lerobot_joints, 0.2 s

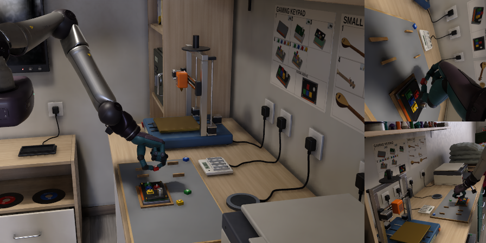R joints -58 85 -42 111 -1 -33 31, 512 59 856, 17 -43 -89, 93 37 0, 6, tips 18 32 106, 18 61 108, 6 45 63, -10 42 56, -22 42 51. Torso joints 851. Base. Camera 312 -1215 1441, 21 93 -31, 98 -22 0
{"j1.pos": -58.1, "j2.pos": 84.6, "j3.pos": -42.3, "j4.pos": 111.3, "j5.pos": -1.2, "j6.pos": -32.8, "j7.pos": 30.5, "grip.pos": 6, "thumb_x.pos": 18.3, "thumb_y.pos": 32.0, "thumb_z.pos": 106.4, "index_x.pos": 17.9, "index_y.pos": 60.6, "index_z.pos": 108.3, "middle_x.pos": 6.3, "middle_y.pos": 44.5, "middle_z.pos": 62.7, "ring_x.pos": -10.3, "ring_y.pos": 42.0, "ring_z.pos": 56.1, "little_x.pos": -21.9, "little_y.pos": 41.9, "little_z.pos": 50.7, "t1.pos": 851.5, "forward.pos": 0.0, "left.pos": 0.0, "turn_left.pos": 0.0}

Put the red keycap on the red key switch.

{"j1.pos": -57.1, "j2.pos": 85.2, "j3.pos": -42.4, "j4.pos": 108.8, "j5.pos": 7.8, "j6.pos": -19.4, "j7.pos": 34.6, "grip.pos": 0, "thumb_x.pos": 18.5, "thumb_y.pos": 37.1, "thumb_z.pos": 103.9, "index_x.pos": 19.2, "index_y.pos": 53.4, "index_z.pos": 104.4, "middle_x.pos": 6.3, "middle_y.pos": 44.5, "middle_z.pos": 62.7, "ring_x.pos": -10.1, "ring_y.pos": 41.8, "ring_z.pos": 56.3, "little_x.pos": -21.4, "little_y.pos": 41.5, "little_z.pos": 51.4, "t1.pos": 851.3, "forward.pos": 0.0, "left.pos": 0.1, "turn_left.pos": 0.0}
